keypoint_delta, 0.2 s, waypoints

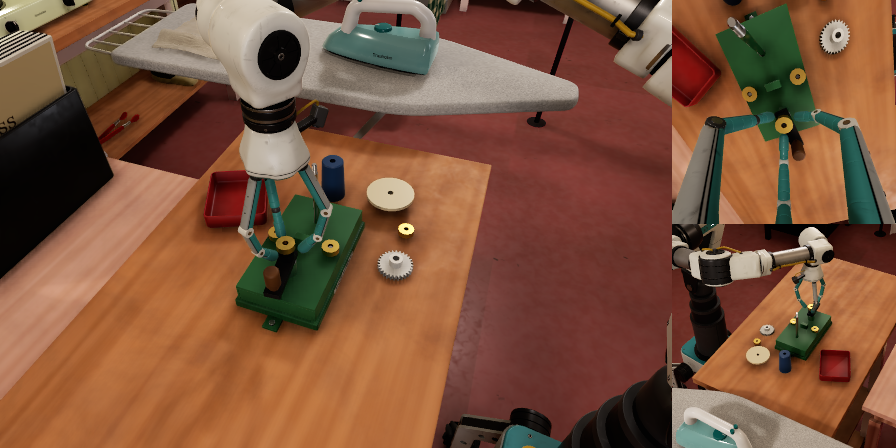R -76 489 458, 0 100 0, 35 0 -94, 34, tips 0 -23 199, 20 12 200, -21 12 199. Camera 598, -1 70 71, 100 1 0

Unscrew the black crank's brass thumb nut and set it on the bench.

R500500500502500494498500506t500505500i495497500m505497500
